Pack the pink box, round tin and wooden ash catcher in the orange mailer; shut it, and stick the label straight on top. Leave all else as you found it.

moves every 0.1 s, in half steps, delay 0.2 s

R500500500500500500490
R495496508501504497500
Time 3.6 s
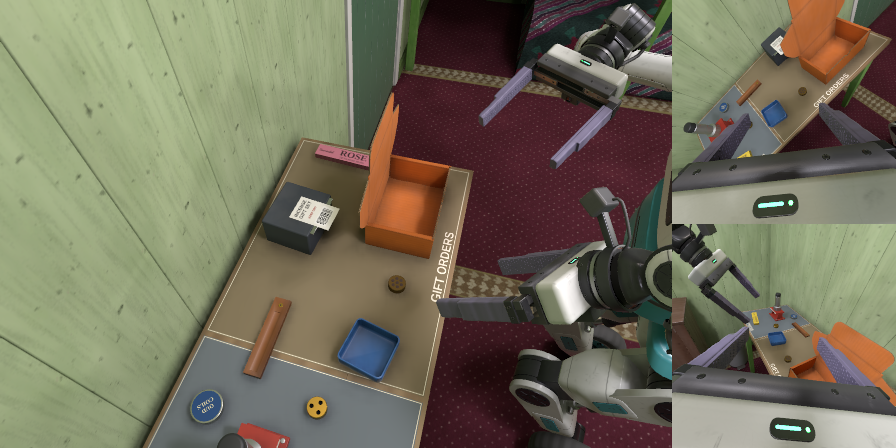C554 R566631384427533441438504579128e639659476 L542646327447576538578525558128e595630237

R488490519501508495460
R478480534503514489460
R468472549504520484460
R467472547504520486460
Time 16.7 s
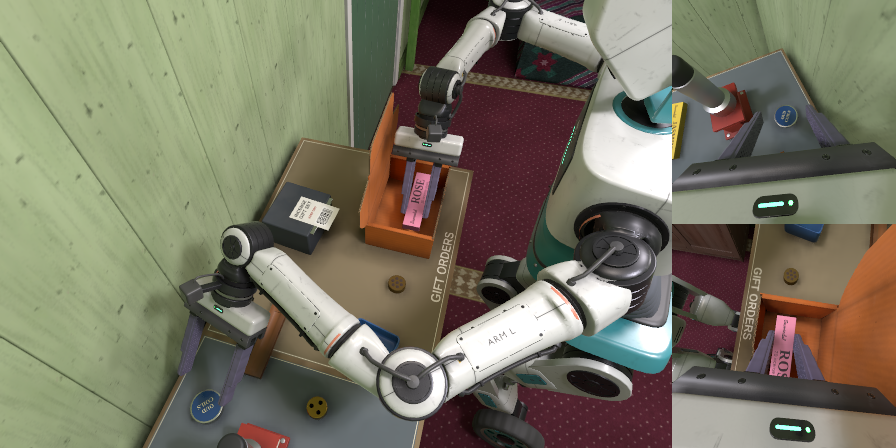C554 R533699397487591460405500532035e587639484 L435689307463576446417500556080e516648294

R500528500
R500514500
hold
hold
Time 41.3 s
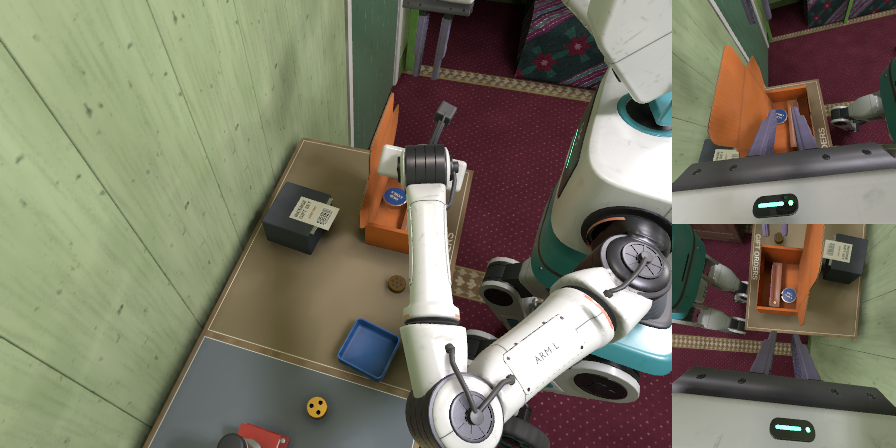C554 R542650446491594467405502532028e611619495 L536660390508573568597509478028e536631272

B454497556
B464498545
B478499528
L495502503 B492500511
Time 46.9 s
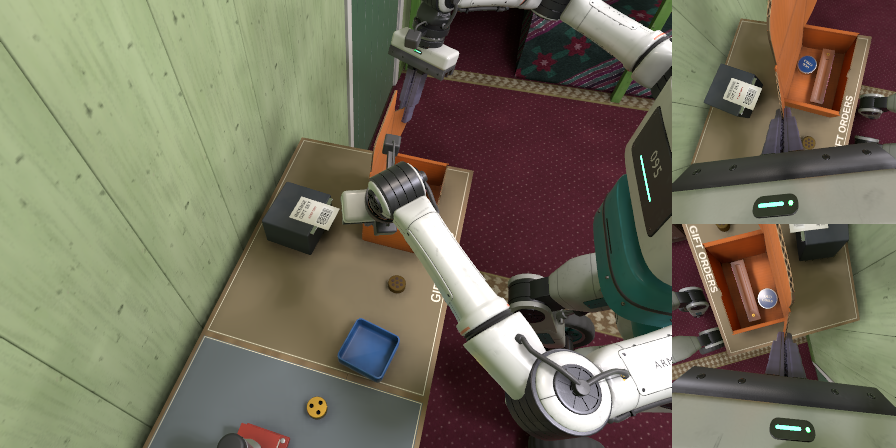C554 R531670444478597488433494574002e610625484 L510675380486587547598506518002e553629283

R503502501499536505500 L511502519505462504500
R503504498499538505500 L511502519505462504500
R503504498499538505500 L511502519505464504500
R502502499499536505500 L509502520506464503500
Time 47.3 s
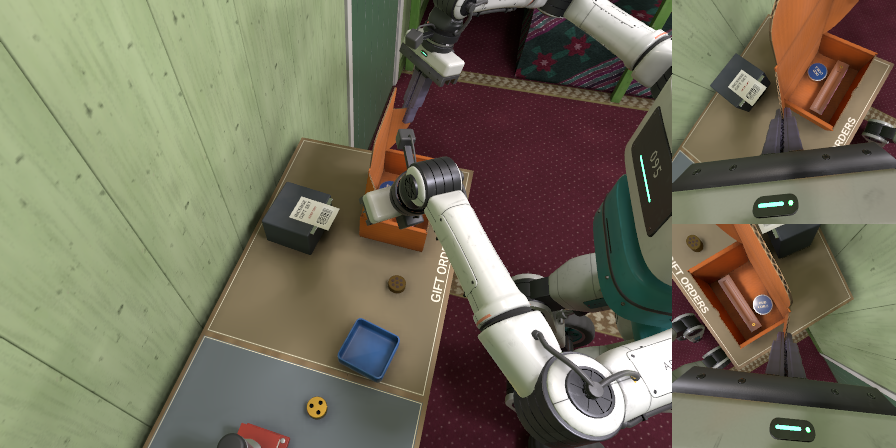C554 R531671444472596493453493588002e613625486 L512675383472585544590508542002e554625282

R500504500499536505500 L509504523506464503500
R499504498496536505500 L509504523506464503500
R498504497496536505500 L508504521506464503500
R499502494497536506500 L508502521506464503500
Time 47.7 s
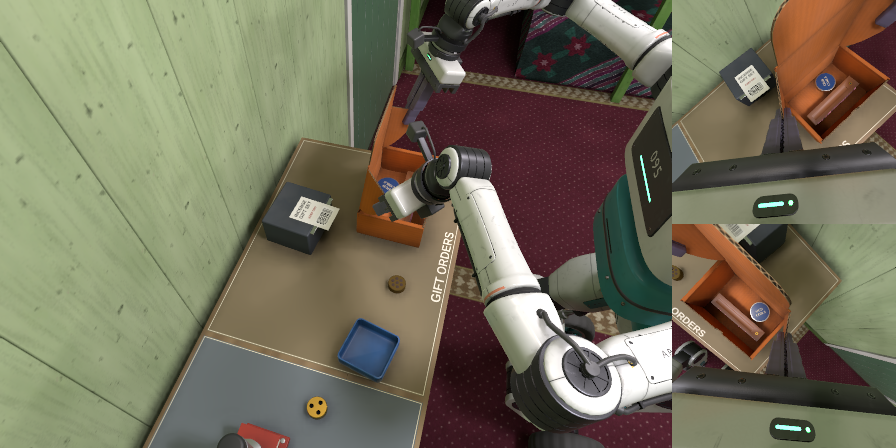C554 R532672443466594500479493598002e613625487 L514676388459583538576507565002e553623287

R498502492497538506500 L508502521506464503500
R499504491496536509500 L508506521509466504500e496490544
R501508490497534511500 L508508518510466508500
R503510489497532515500e503496501 L512512516512468512500
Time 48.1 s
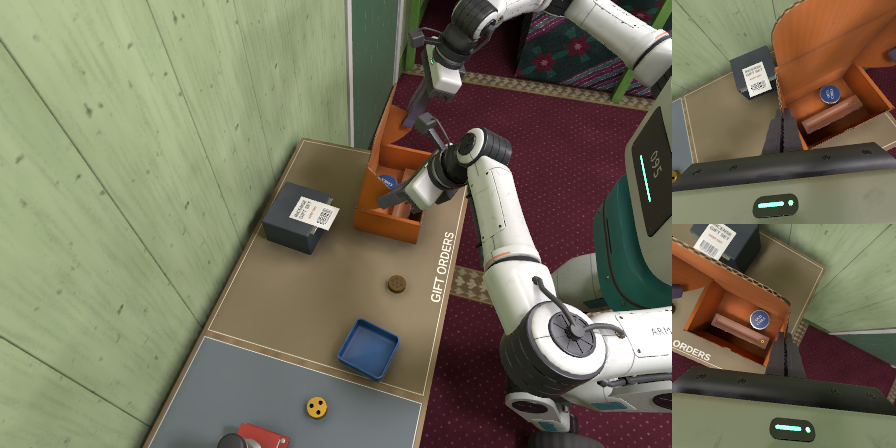C554 R531672442462592507507496600002e612625486 L515677392447580530555505583002e551621297

R506516487499528522500 L514518512515472517500
R509520488502522527500 L513522506515478521500
R513524490506516529500 L514526504514486527500
R514524492508510533500 L512526500513492530500
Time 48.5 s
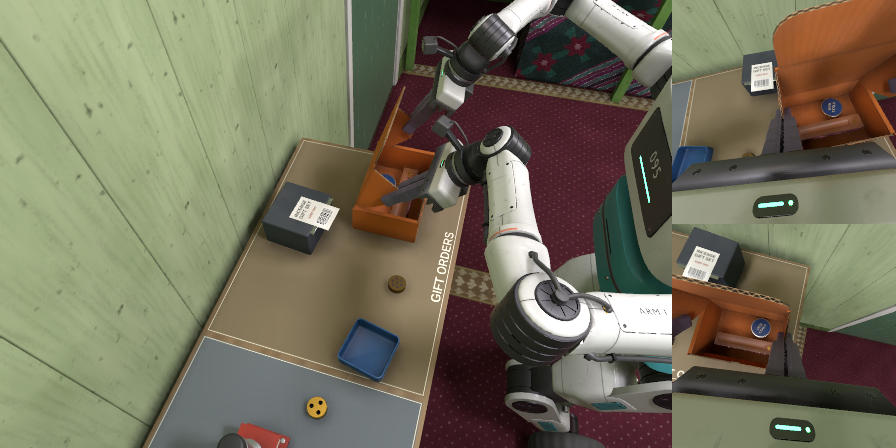C554 R533675439450585516528499596002e613625487 L518680395432569525535501594002e551623305

R513524495509504532500 L511524498511496531500
R510520497510500524500 L508522498508500525500
R506516499507500517500 L504516500506500518500
R503508498503500510520 L503510501503500510500
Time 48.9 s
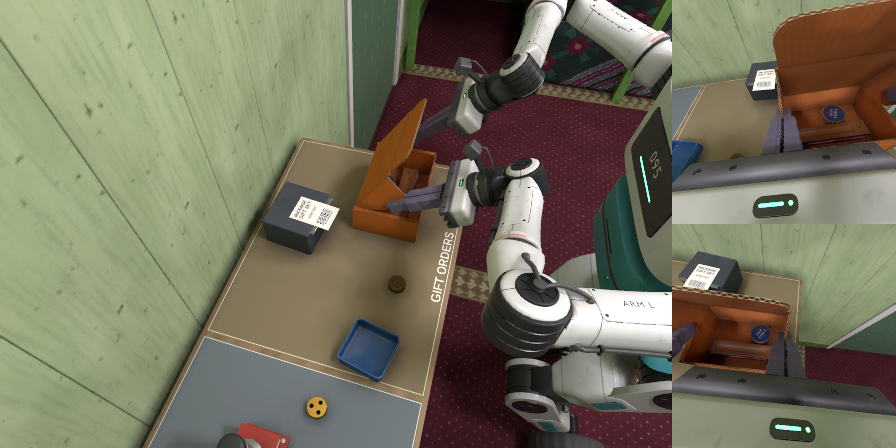C554 R536680438432570523532500595002e616630489 L520685395417549528532500595002e550629309

R502504499
hold
hold
hold
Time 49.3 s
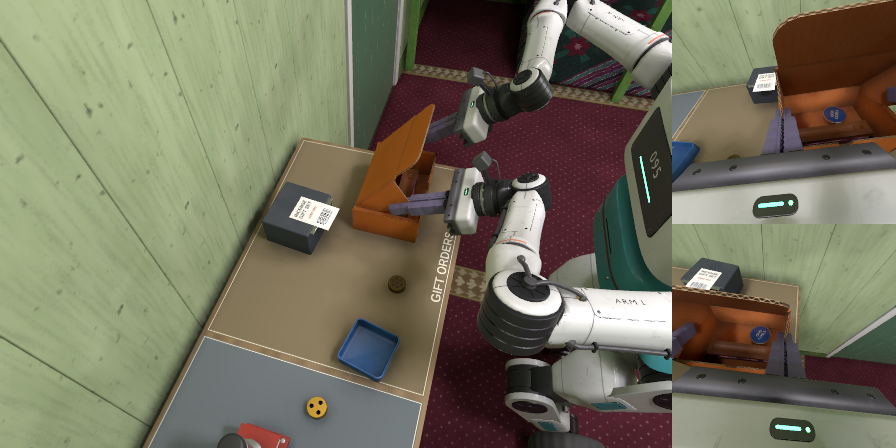C554 R536681438429567523532501595020e616632489 L520685395415545528532500595002e549631310

hold
hold
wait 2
R512486497
R527472491
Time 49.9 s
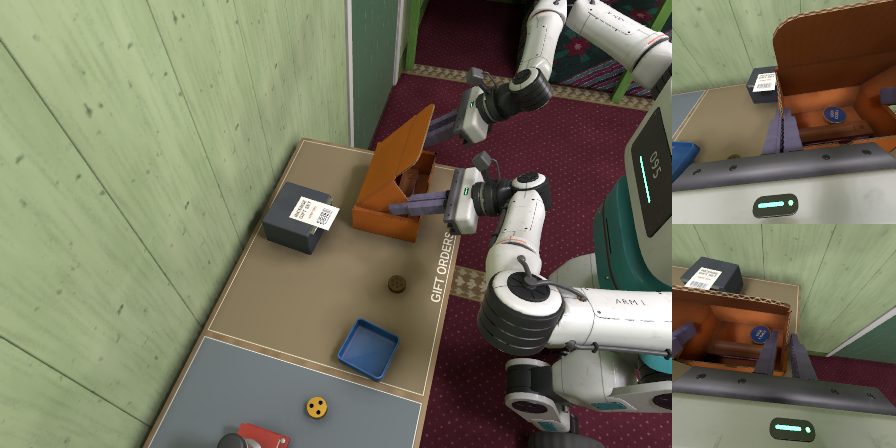C554 R536681438429567524532500595022e616632489 L520685395415545528532500595002e549631310

R541456483500498500500
R546442475501492497489e514460504
R538424466500482496500
R528412460498474492478
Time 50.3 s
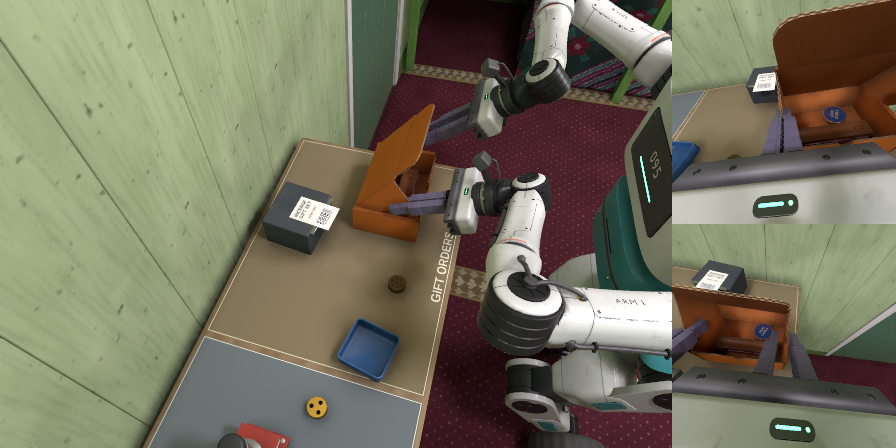C554 R544672434429567522529500596022e618627490 L520685395415545528532500595002e550631310

R520410456499470491500
R511410456499468494500
R480422463498466497500
R448438475499466498500
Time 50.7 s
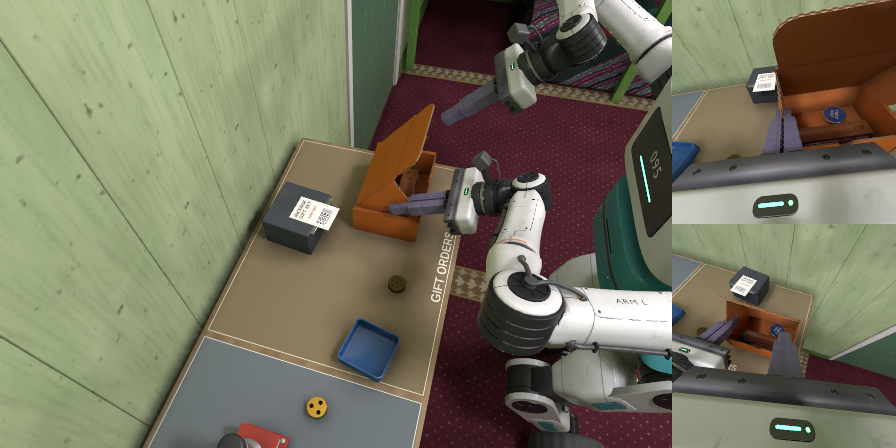C554 R548651424429571504505500600000e622618490 L520685395415545528532500595002e550631310

R434466483499466503500
R438492485500468507500
R455518487498472508500e506526510
R475536485498476508500
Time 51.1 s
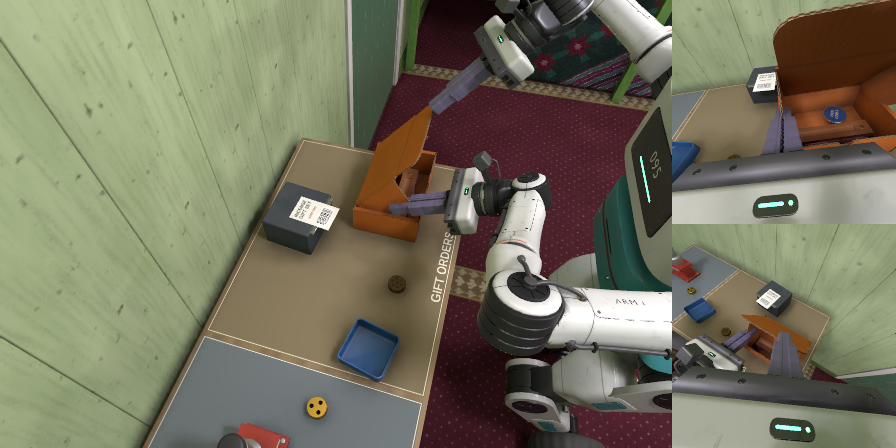C554 R537644420430570488483500599000e621620490 L520685395415545528532500595002e549631310

R504546486500484507500
R527552486
R532562488
R523576491
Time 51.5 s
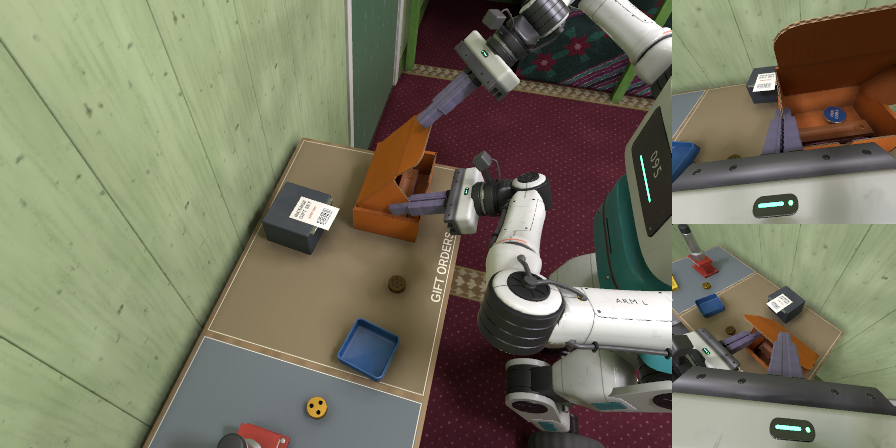C554 R536653417428566479471500596000e624625493 L521686395415544529532500595002e549631310

R502582499
R481578507
R461564516e492522498
R451548520
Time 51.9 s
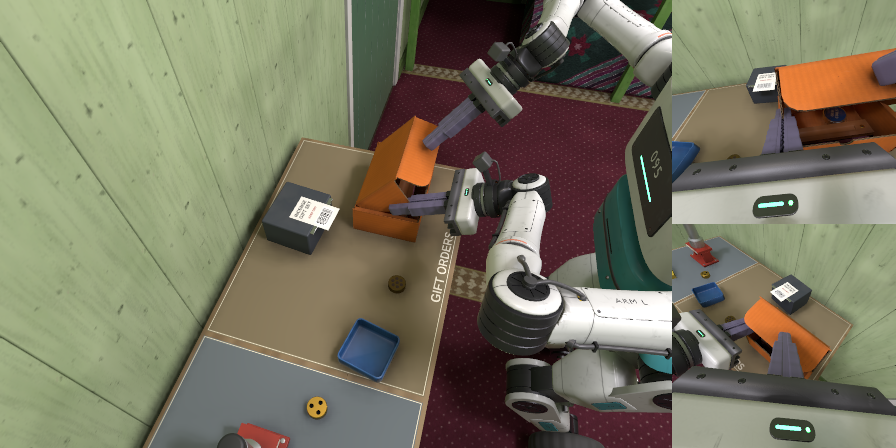C554 R537667417428566479471499596000e625633494 L521686395415544528532500595002e549631310

R464526514
R483512507
R511490496501498497500
R531474489499492498500
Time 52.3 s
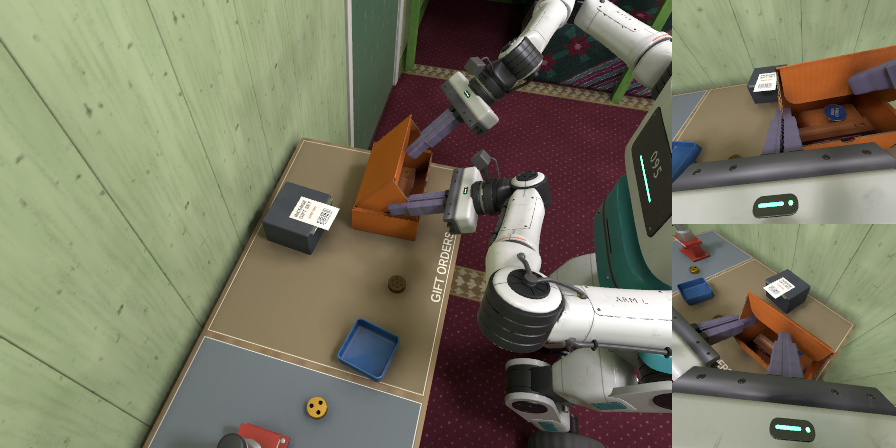C554 R531673419428566478471500596000e624634494 L520686395415545527531502595002e550631311

R525454492500482500500
R507442500500472500500
R472448512500468500500 L502502499
R441464518500468500500
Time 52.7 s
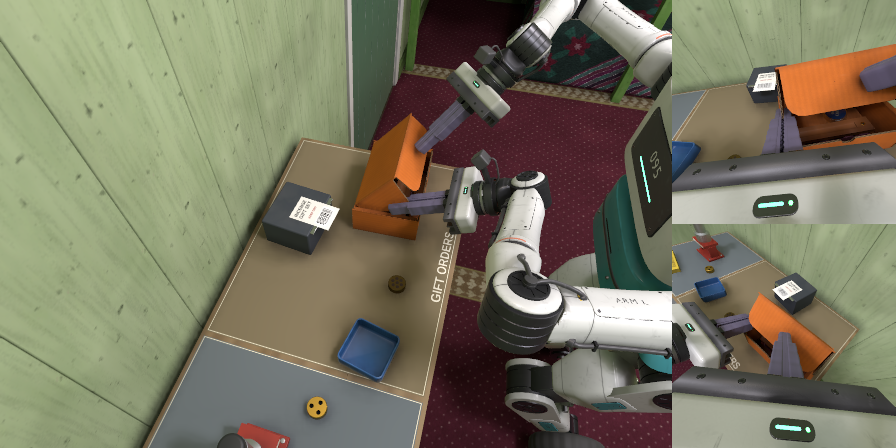C554 R535664418432567469459500591000e628632495 L520686395415545528532501595002e550631310

R432496522500470500500
R438524520500472500500
R447546517501474502500
R460556512501478502500e477524488
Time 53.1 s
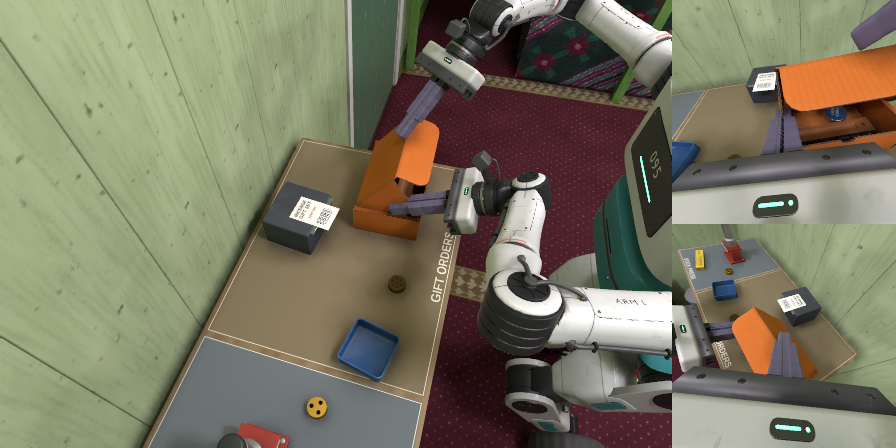C554 R521664422443567453438501578000e623633493 L521686395415545528532501595002e550631310

R484548505501488502500
R506528499501496502500 L500502500502500499520
R509512499
R504504500500500500500
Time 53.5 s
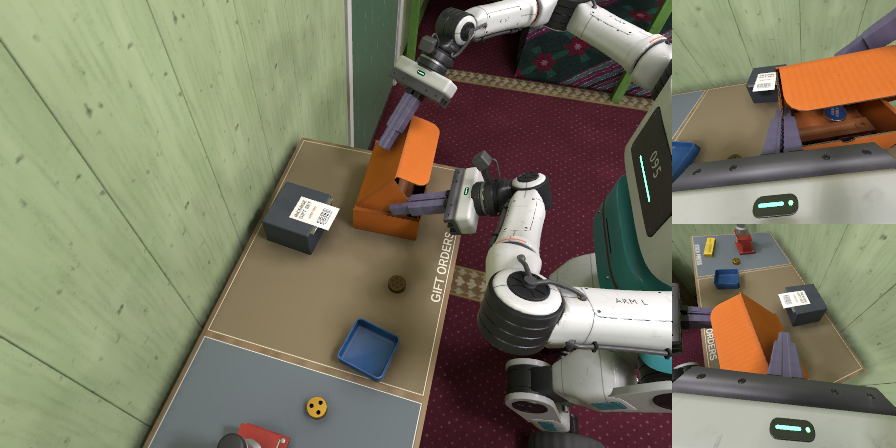C554 R518672423446567449431500573000e620638492 L521686395415545529532500595002e550631310

hold
hold
hold
hold
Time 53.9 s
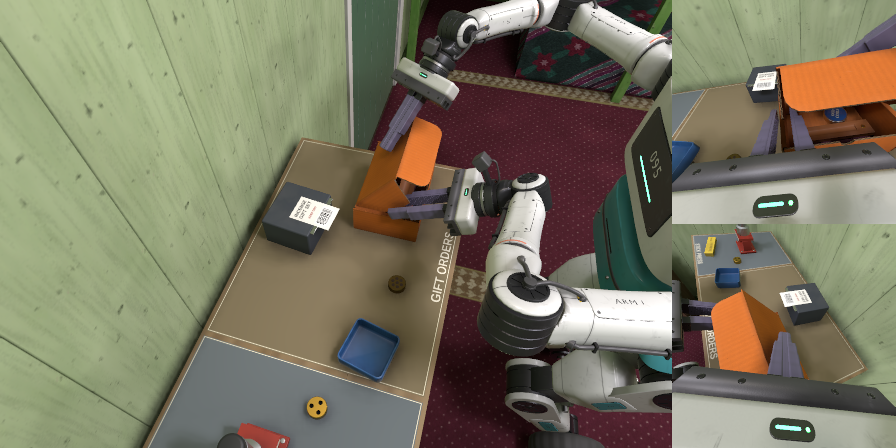C554 R519672423446567449431500573000e621638492 L521686395416545529532500595022e549631310

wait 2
R500502500 L516492495e501488502
L534482491
L555470486
L566464482499500498487e507454517
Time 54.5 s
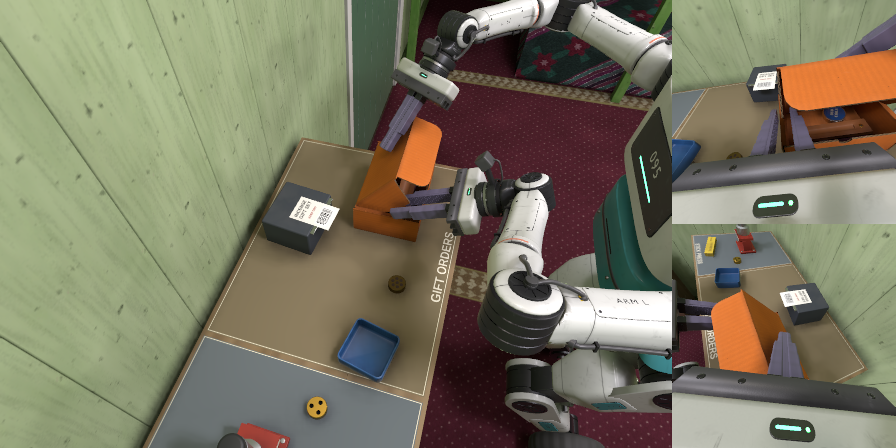C554 R519672423446567449431500573000e621638492 L524684394416545529532500595022e550629310

R501502502 L566458477496508493500e510436494
R501502502500498500500 L558454477492518486478e509444455
L547448486492526482500e511452428
R501500502 L538442498492532482500e519452422
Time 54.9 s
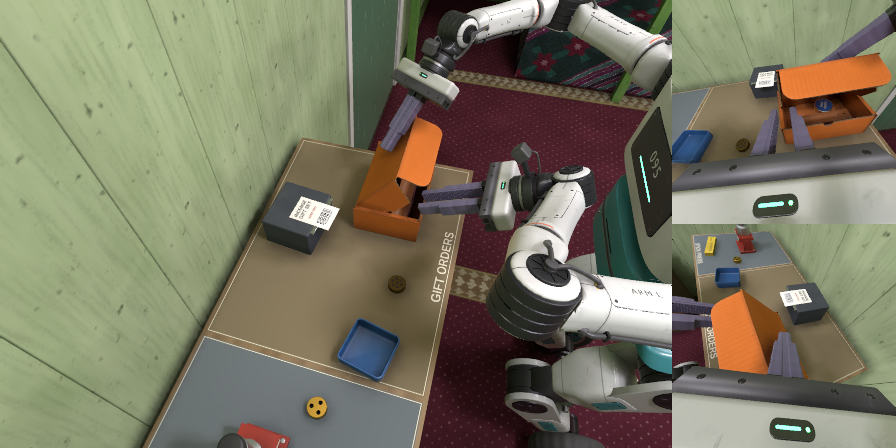C554 R519672423446567448431500572000e621638492 L538675389420550533538500592006e551619307

L521438520491534485500
L507440543490536487500
L493458560490536487500
R501500502 L485478569491536489500
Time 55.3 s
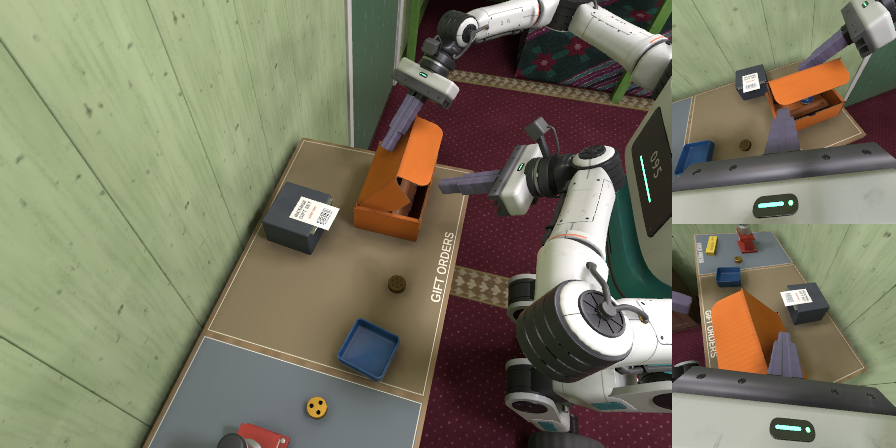C554 R519672423447567448431500572000e621638492 L543662393437562547560501580000e555611294

L483502566492538491500
L486520555493538492500
L489532537494532494500
L494540522494524497500e492524502
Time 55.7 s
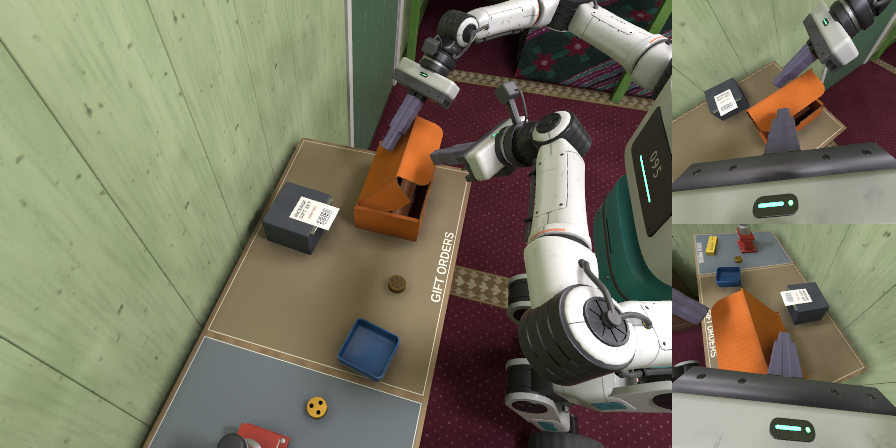C554 R519672424447567448431500572000e621638492 L540661407456569557580500561000e554613294

R503502498 L496544509496514498500e494522501
R508504498 L496546505499506498500e494522501
R511508496 L497550502500502500500e494524501
R516512495 L498550501
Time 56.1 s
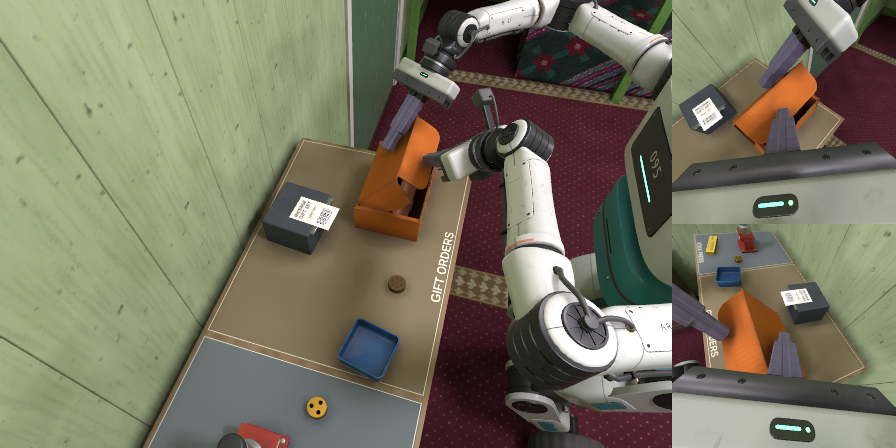C554 R520673423447567448431500572000e622638493 L539670410465572560586500551000e552618295

R519514493 L503548498
R519516493 L505546497
R519520493500498500500 L505546497
R518522494 L507542496
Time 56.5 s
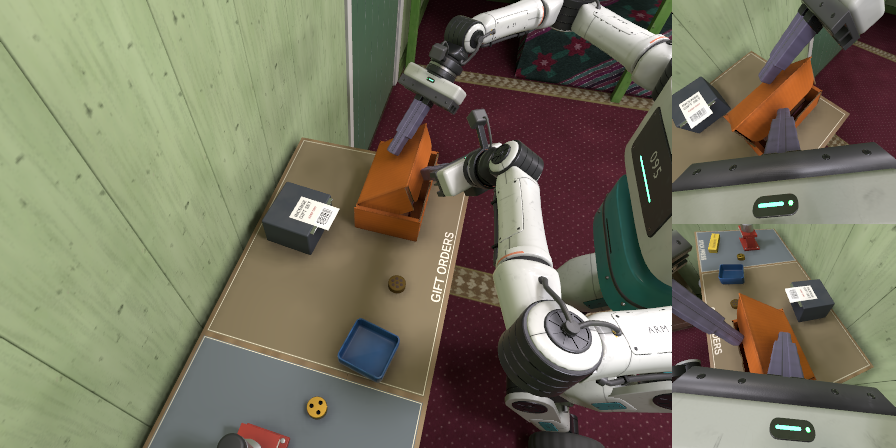C554 R524675422446567448431500572000e624639494 L539680410465572561587500550000e551624295

R516522495 L510534494
R514522496 L514524489
R514526496 L522510475e503502485
R514532496 L531500463e506492475
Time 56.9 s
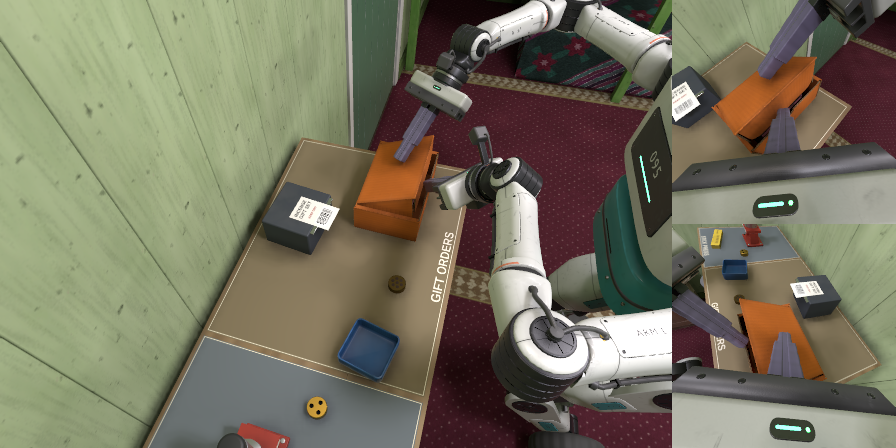C554 R527680421446566448430500572000e627641495 L542687408465572560587500550000e550629295

R512534497 L535492461
R510532497 L530486461
R506530499 L518482468
R504526500 L509484476
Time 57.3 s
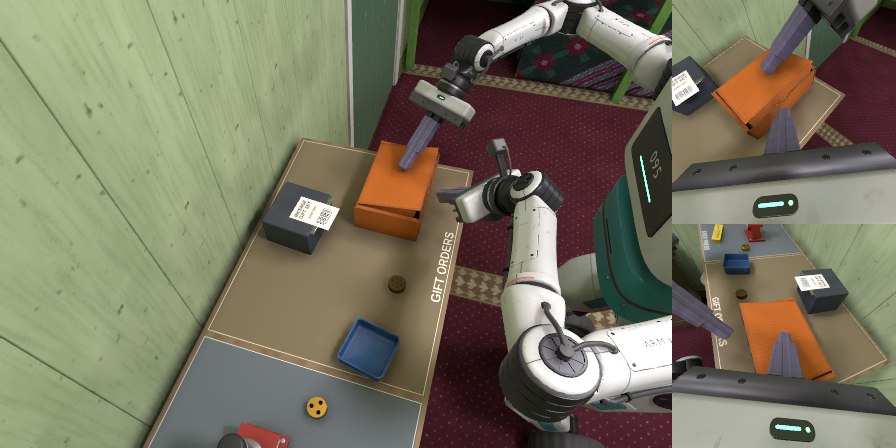C554 R529686420447566448430500571000e629643496 L549686400465572560586500551000e552627288

R503518501 L503490489
L501496497
hold
hold
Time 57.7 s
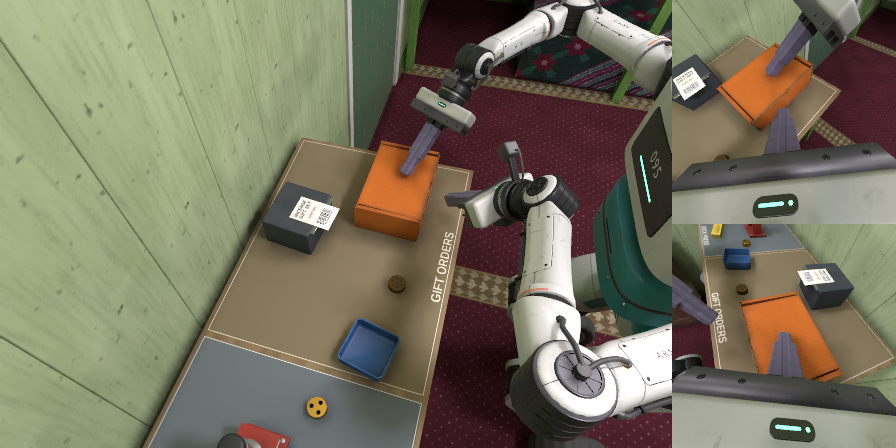C554 R530688420447566448430500571000e629644496 L550684397465572560586500550000e553626285

hold
hold
L498500501
hold
L498500501
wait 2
R498494501 L485494495499504503500
R500480500 L467486487499510505510
R498456501 L441476479498520508509
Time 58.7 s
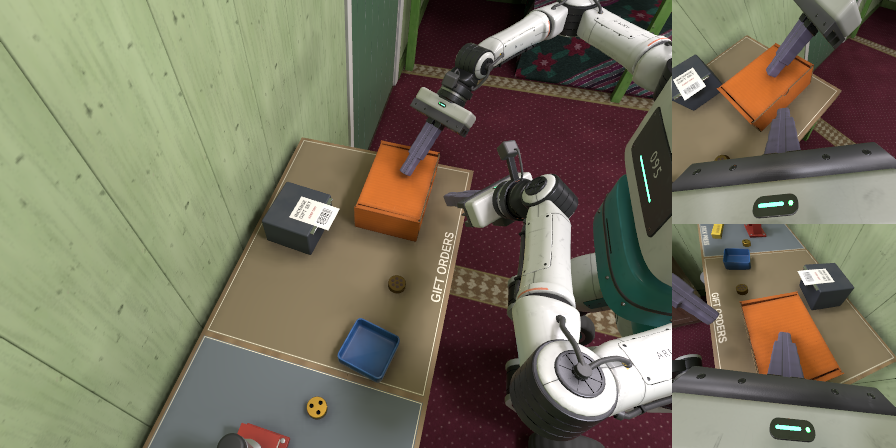C554 R530688420447566448430500571000e629643496 L550684397465572560587500550000e553626284

R500444507502502499500 L423472471496526514519e525484444
R493454523501502495500 L415478471498530520500e524488451
R484472540502504492500 L419488476500530523519
R473490560503506494500 L423496480501528525500
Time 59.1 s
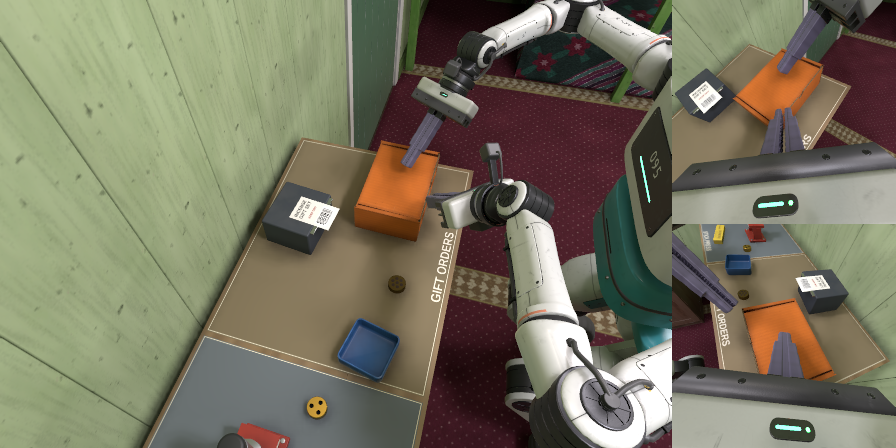C554 R530679422447568449431501572000e629640496 L534678391469570565594510533019e558623273

R467500573502508499500 L430502483499528526509
R470504576500508500500 L435506488500528528500
R475506568e506496503 L437508488501526530508
R483502550498502501500e503498501 L442508488501526530500
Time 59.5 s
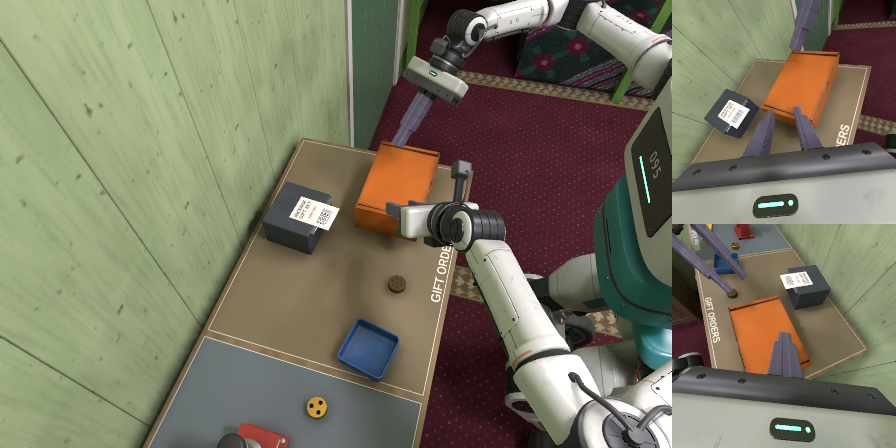C554 R524678435447570452434502575000e629640496 L520678388471565571595526516036e560627268

R488500530 L446508490501524530507
R495502515 L451508492502524531500
L455510491502524531500
L458506492502522531500
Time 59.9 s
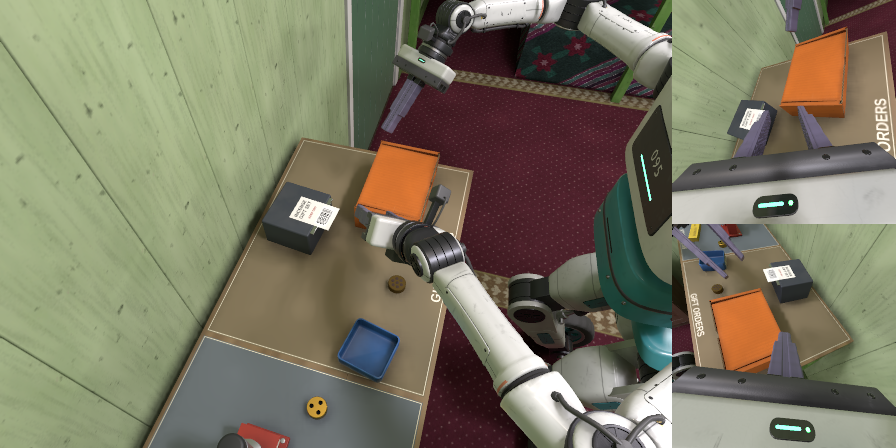C554 R521678444446569452435503576000e629640496 L508680386472558577589545499051e560633267

L461504493502522531500
L464504494503522533500
L466504494503522533500
L470504497504520530500
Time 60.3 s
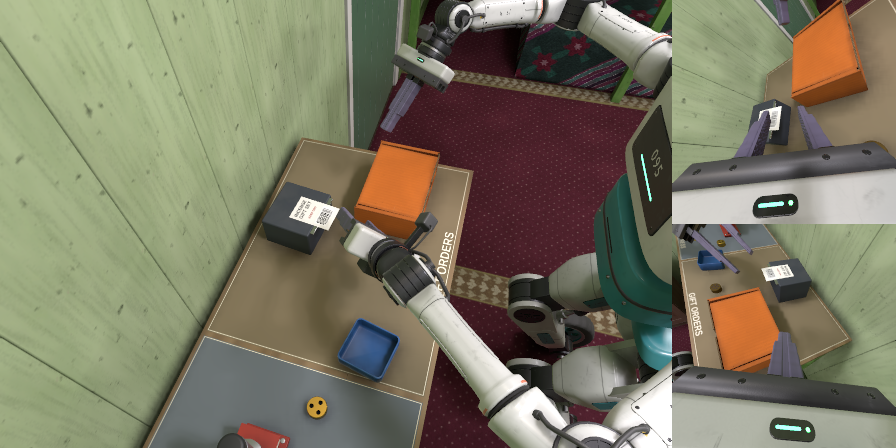C554 R521678444446569452435502576000e629640496 L499681384473550582575564486051e560643267

L475504496503518528500
L482504497502514522500
L487502498502510515500
hold
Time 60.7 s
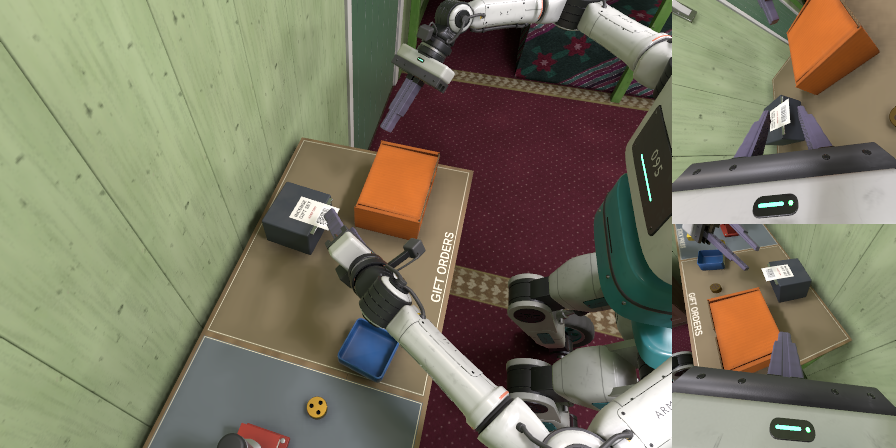C554 R521678444446569452435502576000e629640496 L493682383476542587557579478051e560652269

hold
hold
hold
L496504514
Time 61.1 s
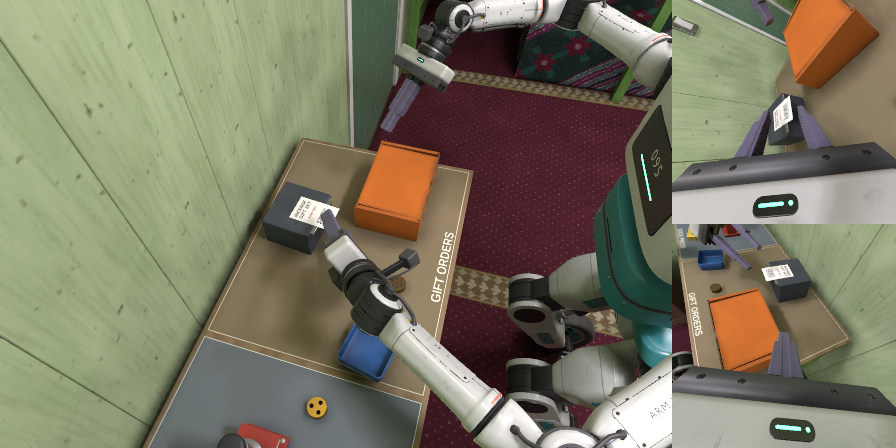C554 R521678444446569452435502576000e629640496 L491682383476540588553582477051e560653270

L492510530
L490516543
L488518547
L488516539
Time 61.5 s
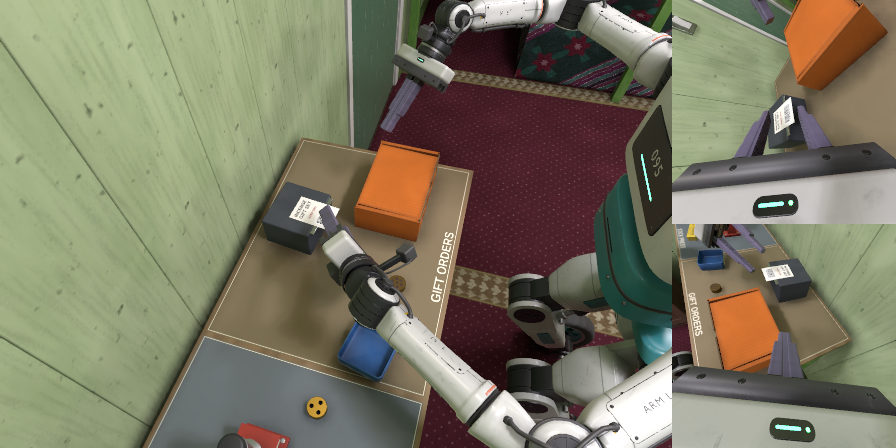C554 R521678444446569452435502576000e629640496 L490684388477540588553582477051e558654275

L491512528
L495506515
L499502505
hold
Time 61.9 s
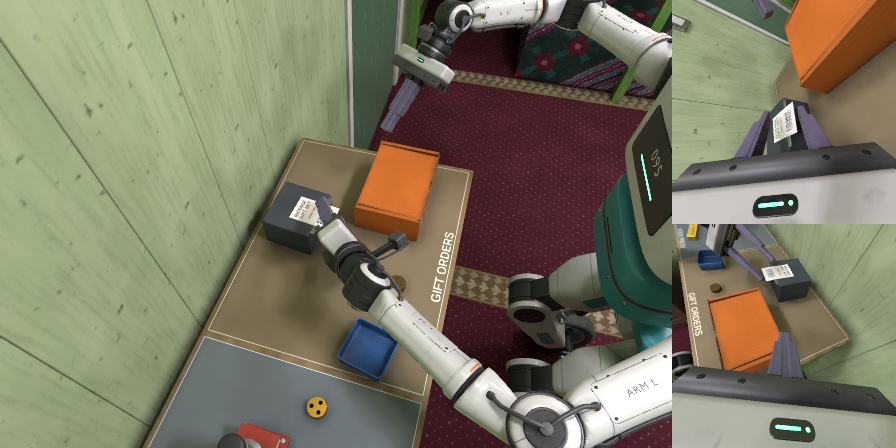C554 R521678444446569452435502576000e629640496 L488687395476541588553582477051e556656281

L500500500500500500460
L500500500500500500460
L500498500500500500460
L500498500500500500460
L499500498501500502475
